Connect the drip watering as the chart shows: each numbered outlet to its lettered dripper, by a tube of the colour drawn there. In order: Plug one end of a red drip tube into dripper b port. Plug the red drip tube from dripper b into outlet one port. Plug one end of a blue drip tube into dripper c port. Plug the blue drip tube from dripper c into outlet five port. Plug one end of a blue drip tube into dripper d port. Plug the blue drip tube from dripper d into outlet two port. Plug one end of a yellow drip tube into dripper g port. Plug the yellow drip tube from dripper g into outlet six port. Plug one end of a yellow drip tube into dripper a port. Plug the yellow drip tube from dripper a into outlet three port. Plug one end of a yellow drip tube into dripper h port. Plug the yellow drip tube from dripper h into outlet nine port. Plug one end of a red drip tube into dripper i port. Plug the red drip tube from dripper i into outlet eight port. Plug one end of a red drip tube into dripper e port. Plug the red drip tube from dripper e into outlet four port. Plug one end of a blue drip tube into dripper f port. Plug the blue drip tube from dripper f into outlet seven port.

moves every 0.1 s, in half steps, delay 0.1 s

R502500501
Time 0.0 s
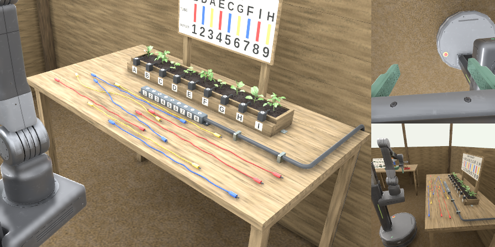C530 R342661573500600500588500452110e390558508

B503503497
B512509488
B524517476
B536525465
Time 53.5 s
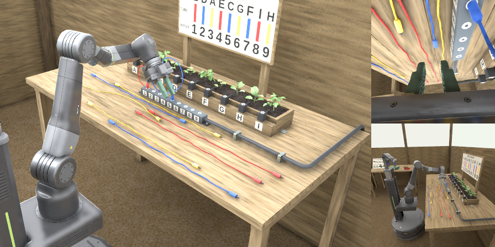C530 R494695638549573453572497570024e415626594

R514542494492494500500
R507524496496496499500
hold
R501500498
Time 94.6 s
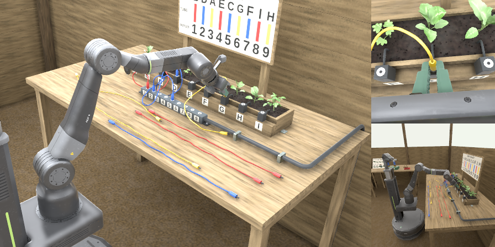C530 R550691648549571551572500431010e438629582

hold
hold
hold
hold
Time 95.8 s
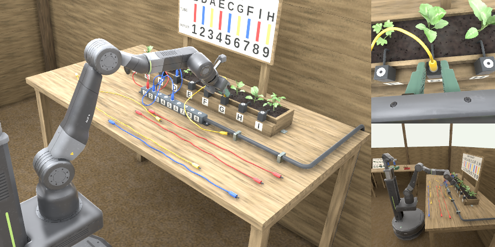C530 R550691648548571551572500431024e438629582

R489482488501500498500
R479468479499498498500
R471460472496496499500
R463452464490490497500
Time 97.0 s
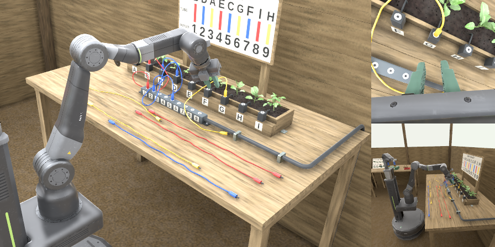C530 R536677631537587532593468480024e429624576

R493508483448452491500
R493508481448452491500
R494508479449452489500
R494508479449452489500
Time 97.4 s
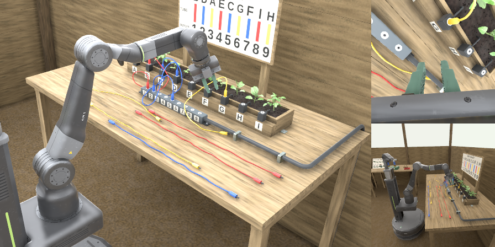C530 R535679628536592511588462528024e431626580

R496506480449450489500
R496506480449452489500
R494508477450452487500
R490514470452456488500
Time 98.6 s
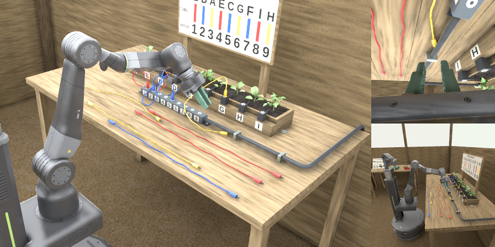C530 R530688611557579477537500593024e422622577

hold
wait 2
R500500500
hold
hold
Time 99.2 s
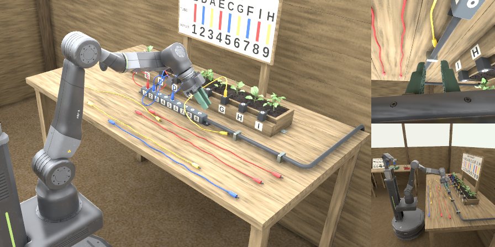C530 R530688612557579477537500593024e422622577

hold
R501510496500500500489
R504524495
R510546495
R514562494
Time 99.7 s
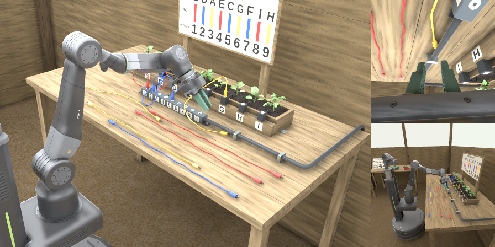C530 R531692611557579477537500593022e424623578

R517574493
R515574492
R511564493
R506546495
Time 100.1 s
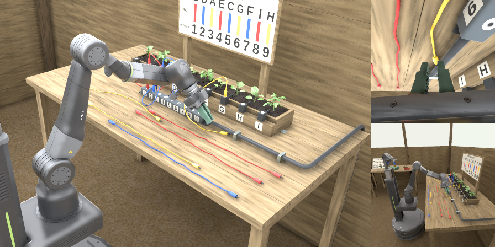C530 R535708610557579477537501593013e430626581

R501528498
R498514499
R498506499
hold
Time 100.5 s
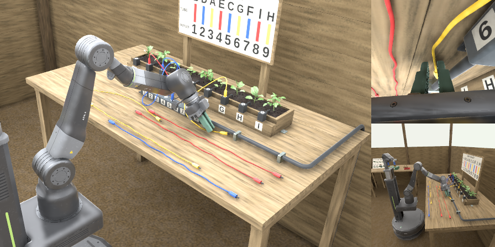C530 R535713609557579477537500593013e431626582

hold
R498498499500500500487
hold
hold
hold
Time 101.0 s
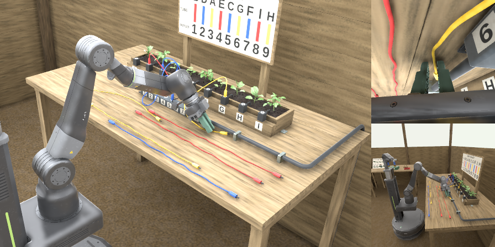C530 R535714609557579477537500593003e431627582

hold
hold
hold
hold
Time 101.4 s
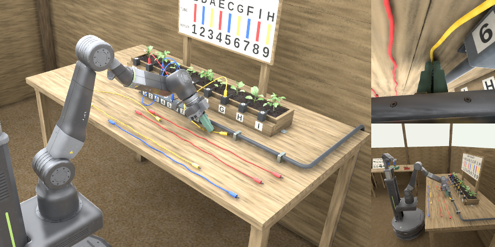C530 R535714609557579477537500593001e431627582

R495498496
R487496494500504500500
R480496490501510498500
R477496487501514498500
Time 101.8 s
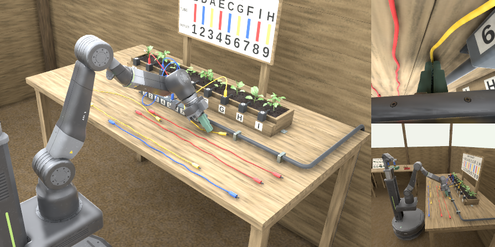C530 R533713608556579475540500591001e430626582

R474498482499520498500
R475498480497522495500
R480498484497518495500
R487498488499514498500
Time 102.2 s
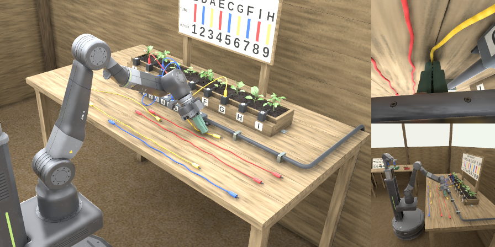C530 R529713605555577466553500585001e428625582

hold
R497500497
hold
R498498499
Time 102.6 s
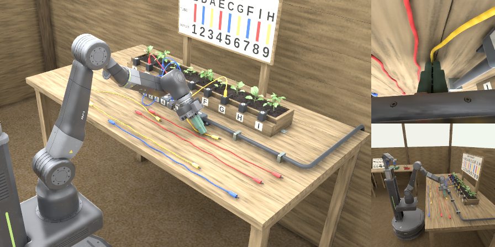C530 R528713604554577464555500583001e428625582

R498498499500500500517
hold
hold
hold
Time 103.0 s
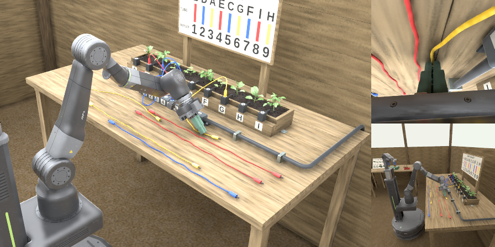C530 R528713604553577464555500583018e428625582

R498498499500500500506
R499492498499498498500
R499482498497494495500
R497470495496490493500
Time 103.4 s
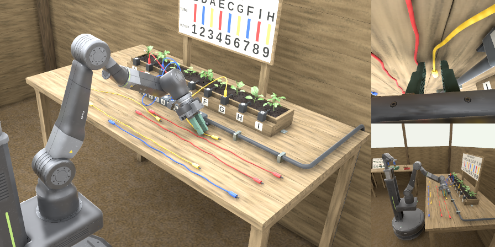C530 R528712604555575465554500584024e427625581

R498464493495486490500
R498468493496488493500
R498478493497492495500
R499488498
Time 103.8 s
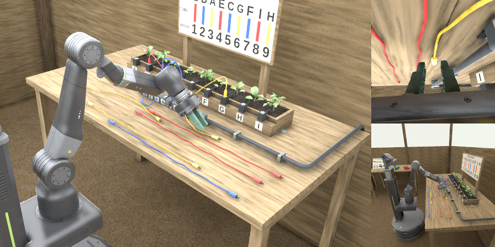C530 R528706602562571467547500588024e423623578

hold
R498498499
hold
R501498498
R508502494
R519508487500502500500
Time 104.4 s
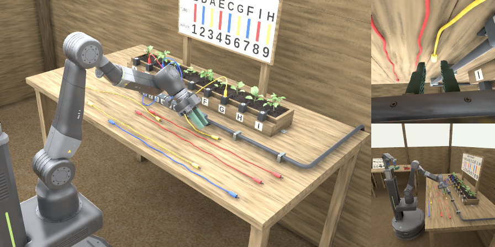C530 R528705602562571467546500589024e424623578

R531516480500506500500
R538522478501508498500
R537524480501506498500
R530524482500504500500
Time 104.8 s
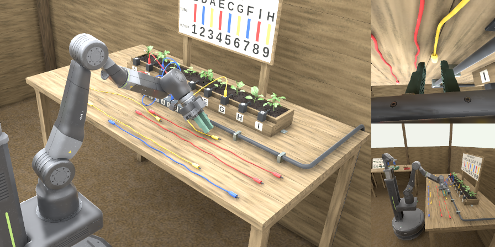C530 R535709598561571465550500587024e430625579

R519518487
R509512492
R501504498
R498502499
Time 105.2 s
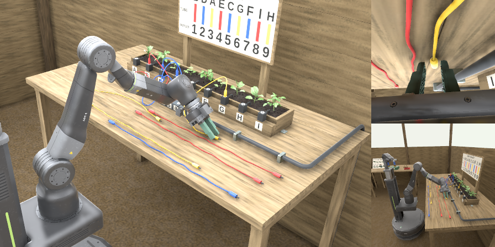C530 R539713596560571464551500586024e433627580

hold
R498498499500500500476
hold
hold
hold
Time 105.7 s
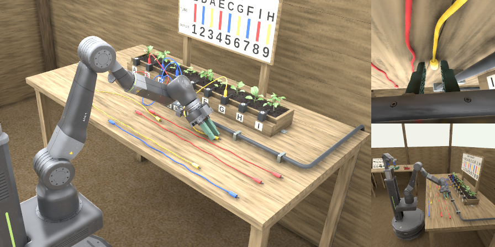C530 R539713596560571464551500586024e433627580

hold
hold
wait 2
R498490501502502499500
R494478505506504500500
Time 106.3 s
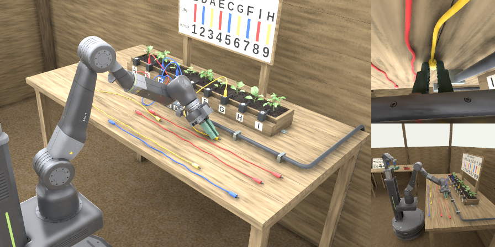C530 R539713596560571464552499586011e433627580

R489464509512510502500
R485452516520516502500
R479442527530524503500
R473434536538532505500
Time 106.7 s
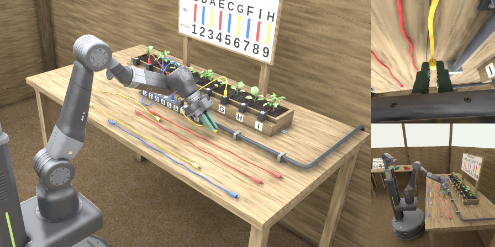C530 R536703600556577468561488578011e429625579

R466432544546538507500
R464434550552542507500
R463436554556544508500
R462440557558544509500
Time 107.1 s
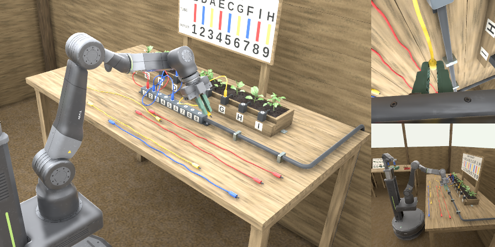C530 R529690611544588484582468548011e424622576

R459446561558544509500
R458454565558546507500
R456464568558546507500
R455472572558544507500
